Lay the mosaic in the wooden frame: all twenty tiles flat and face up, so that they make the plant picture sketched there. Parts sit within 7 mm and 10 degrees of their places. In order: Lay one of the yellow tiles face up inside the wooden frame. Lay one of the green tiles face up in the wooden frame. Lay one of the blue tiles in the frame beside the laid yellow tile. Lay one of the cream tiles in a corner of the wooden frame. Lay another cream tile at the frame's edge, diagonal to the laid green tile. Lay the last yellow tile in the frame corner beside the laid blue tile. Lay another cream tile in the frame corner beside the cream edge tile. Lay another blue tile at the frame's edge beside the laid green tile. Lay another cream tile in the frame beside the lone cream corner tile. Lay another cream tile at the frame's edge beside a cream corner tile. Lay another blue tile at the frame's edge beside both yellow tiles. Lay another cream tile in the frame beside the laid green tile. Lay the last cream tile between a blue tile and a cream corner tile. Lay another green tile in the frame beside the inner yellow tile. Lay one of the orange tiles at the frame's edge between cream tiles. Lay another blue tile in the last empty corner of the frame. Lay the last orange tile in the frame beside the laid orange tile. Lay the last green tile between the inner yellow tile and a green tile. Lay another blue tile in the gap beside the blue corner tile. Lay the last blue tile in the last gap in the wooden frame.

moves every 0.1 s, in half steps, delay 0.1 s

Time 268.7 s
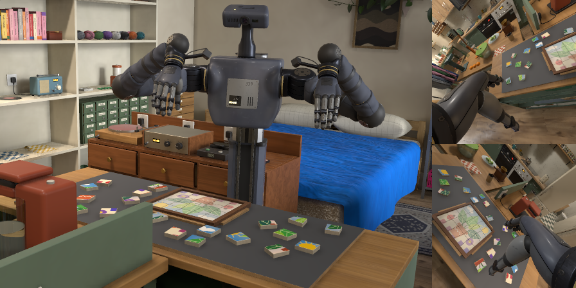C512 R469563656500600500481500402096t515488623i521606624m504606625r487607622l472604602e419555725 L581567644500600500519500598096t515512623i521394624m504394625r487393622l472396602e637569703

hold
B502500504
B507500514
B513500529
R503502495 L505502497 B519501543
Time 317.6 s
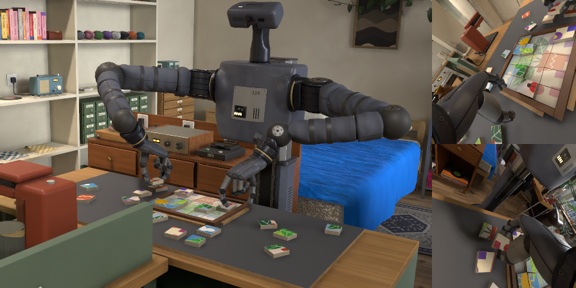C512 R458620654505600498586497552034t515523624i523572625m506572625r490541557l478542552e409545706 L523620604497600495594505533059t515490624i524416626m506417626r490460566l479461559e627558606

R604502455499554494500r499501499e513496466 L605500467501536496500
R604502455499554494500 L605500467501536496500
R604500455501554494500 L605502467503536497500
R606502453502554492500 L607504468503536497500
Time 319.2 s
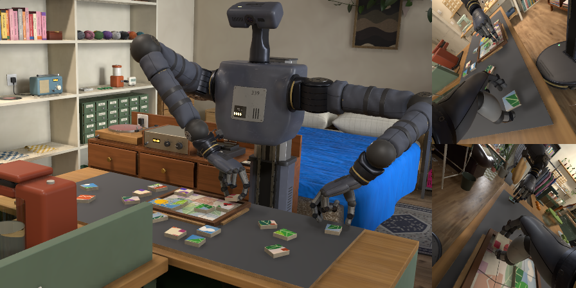C512 R519622627512599493585486449034t515523624i523572625m506572625r490542556l478542551e446519668 L585623586500600500594500466059t515490624i524416626m506417626r490460566l479461559e654553632

hold
hold
hold
R502506502500502500500e496508499 L502508500500498500500t500499500m500501500
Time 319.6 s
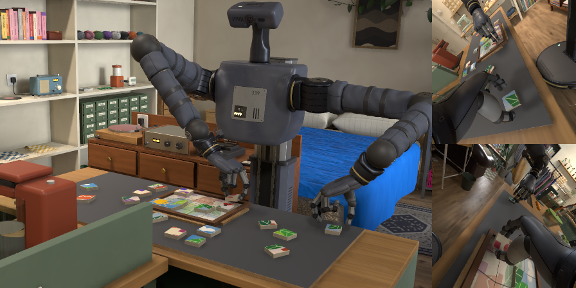C512 R519622627512599493585486449034t515523624i523572625m506572625r490542556l478542551e446519668 L585623586500600500594500466059t515490624i524416626m506417626r490460566l479461559e654553632

R500510502498504498500e492514498 L503518503500496500500t500494500i500503500m500503500r500500499
R500512502e495514497 L502520502500496500500t500497500r500500501
R500512502e497512495 L500518502t500496500r500499500
R500510502500500498500e497510497 L500514500t500490499i500505500m500506499r500499498l500500498
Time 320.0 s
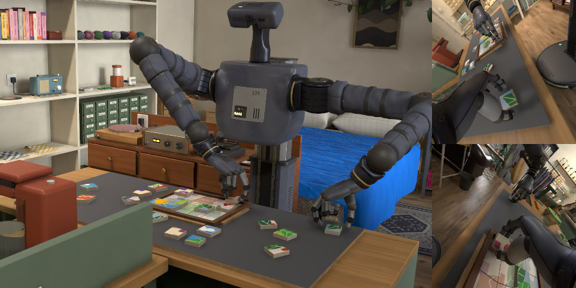C512 R519624628513599492584485448034t515523624i523572625m506572625r490542556l478542551e445521668 L585627586500600500595500468053t515487624i524418626m506419626r490460566l479461559e654553632

R500508500e496508499 L500510500t500498500i500501500m500502500r500500499l500500501
Re498506500 L500506500t500502500m500499500r500501501l500500501
Lm500498500
Lr500500501
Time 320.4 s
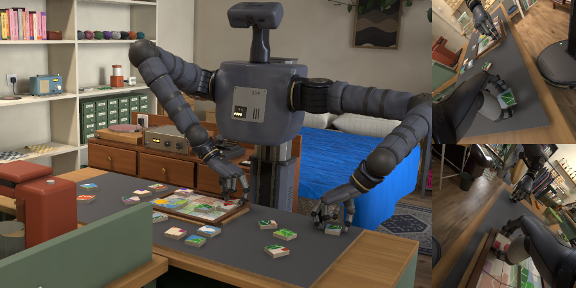C512 R519626628514599492584484448034t515523624i523572625m506572625r490542556l478542551e444523667 L585629586500600500595500468047t515483624i524421626m506422625r490460565l479461559e654554631

L500500502
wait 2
R498502502t501512498i500493499m500495499r500501500 L500500498t500495500i500504500m500504500
Rt500504500i500498500m500498500r500501500 Lt500489500i500511500m500511500
R500502500t500499500i500501500m500501500r500499500 Lt500495500i500503500m500502500r500500499l500500499
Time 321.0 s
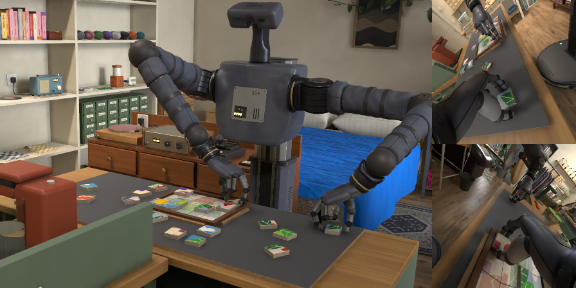C512 R519626628514599492584484448034t515523624i524572625m506572625r490542556l478542551e444523667 L585629586500600500595500468050t515485624i524421626m506421625r490460566l479461560e654554631

Rt500498500i500502500m500502500r500499500 Lt500490498i499505499m500504499r500500497l500500498
R500498500t500497500i500503500m500503500 Lt501485497i499506499m500506498l501500497
R500494500t500496500i500504500m500504500 Li499508498r500500497
R500484500t500489500i500509500m500509500r500500503l500498503 L498498500t501487497i499509498m500508498r500500497l501499497
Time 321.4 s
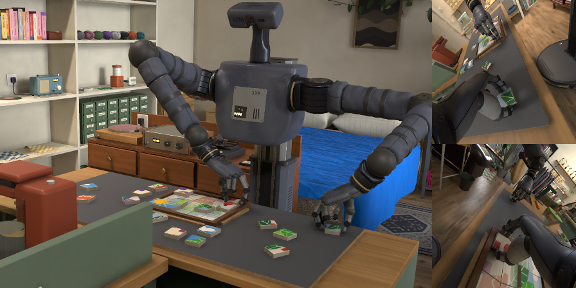C512 R519626628513599492584485448039t515520625i524574626m506575625r490542556l478542550e444523667 L585629586500600500595500468036t515477624i523426625m506426625r490460564l479461558e654554631

R498476502r500499504l500499503 L500494500t501486497i499509498r500500497
R489478506500494502500t500493500r500499507l501498506 L500482500r500500497l500500498
R474484509497484503500l501499503 L498472502500498500500r500500497l500500498
R448488515497468503500r500499504 L483470504502492498500i500508499l500500498
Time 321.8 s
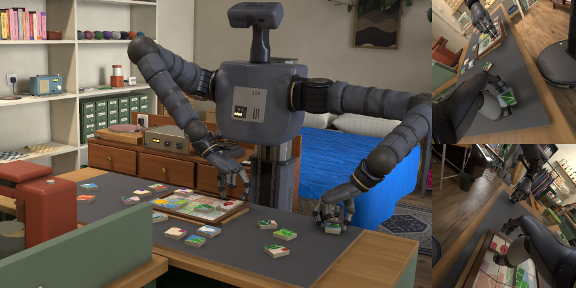C512 R518622628513599492584485448056t515511625i524582626m506583625r490541559l478540553e442520670 L585628586500600500595500468035t515477624i523427625m507427625r490460561l479460555e654553632

R424492523499456506500r500500502l500500502e391580569 L463472509502482498500
R406498527498448508500r500500502 L431476518503468497500r500499498l500499498
R408498529496446507500r500500502 L405482525505454495500
R415498527498448508500l500500502 L398488527507448495500
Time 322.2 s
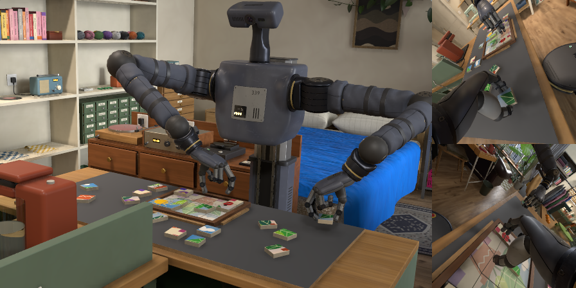C512 R502620633510599494597489478059t515510625i524583626m506584625r490540565l478539557e422535683 L577621588501600502598499482035t515477624i524427625m507427625r490460558l479460553e654553632

R421500524500450508500 L400492526505448495500r499499499l500499499
R424500523501452506500 L402496526505450495500e463502451
R426500521501454506500l501500501 L405498525505452495500e451500442
R426502523501456506500 L407500525504452493500r500498499e438502436
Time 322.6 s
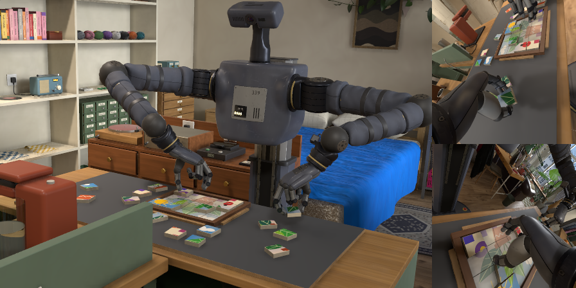C512 R484620638507600495599494516059t515509625i524583626m506584625r490540566l478539559e415542692 L555620594504600507598494520035t515477624i524427625m507427625r490459556l478459551e648554623

R426502523501454506500 L404500527504450493500e419510430
R424502523501452506500 L400500526504448493500e403518426
R417506523501450506500 L394504526502446490500e377522423
R413508526503448507500 L390504528503444488500
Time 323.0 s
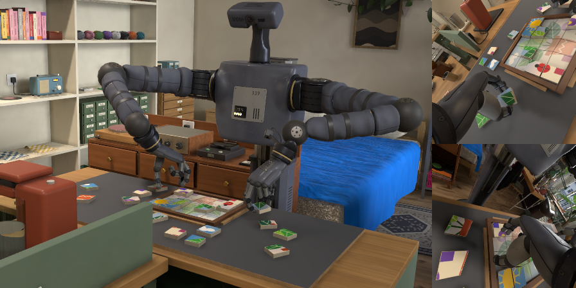C512 R467620644504600497587498549059t515510625i524583626m506584625r490540566l479539560e413544695 L533620600507599512584487553035t515477624i524427625m507427625r490457556l478458551e630556608

R417510523503450507500 L397504525503446488500
R430512520503456507500 L409504524502454490500
R454510515503470505500 L439504520501468494500
R476508507502482502500 L467504511499482496500
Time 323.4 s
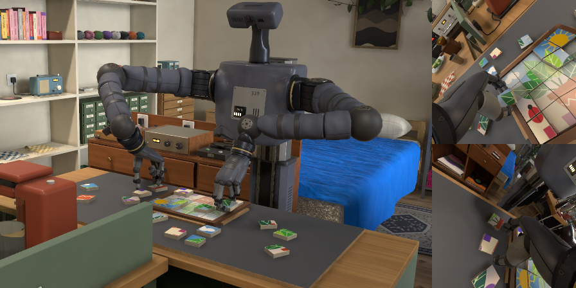C512 R449622649501600499564500577059t515509625i524583626m506584625r490540566l479539560e413544696 L511621606510598517556480581035t515477624i524427625m507427625r490457556l478458551e599560596

R491504502 L487502503
L498500502500498500500
R500500500500500502500
hold
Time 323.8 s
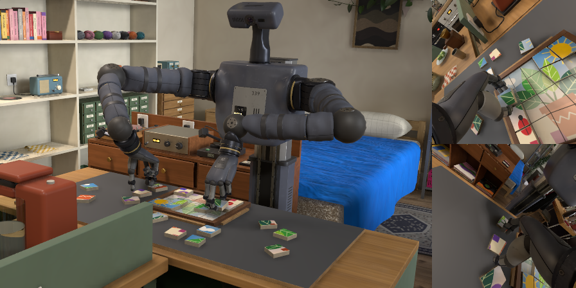C512 R445623650501600500557499582059t515510625i524583626m506584625r490540566l479539560e413545695 L507622607511598518548479585035t515477624i524427625m507427625r490457556l478458551e591561595

hold
hold
hold
R502508500m500499500 L500504500
R502516500t501505500i500497500m500497500r500500499l500500499 L498510500
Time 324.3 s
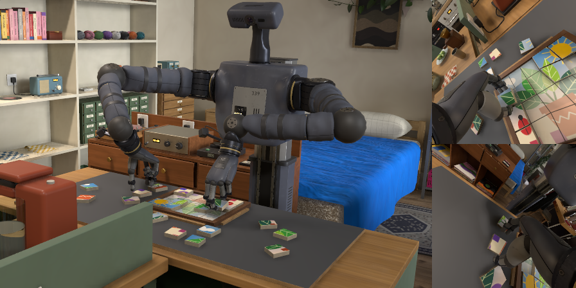C512 R445624650500600500557500582059t515509625i524583626m506584625r490540566l479539560e413544695 L507622607510598518548479585035t515477624i524427625m507427625r490457556l478458551e591561595

R500520500500502500500t500502500i500498500r500500501l500499500e504502491 L498514500500500502500
R500520500t500504500i500498500r500500499l500500499e504502491 L500512502
R500514500t500510499i499495499m500495499r500500498l500500498e500506498 L502510502
R500510500t500500499i500500499m500501500r500501500l500500501 L500508500
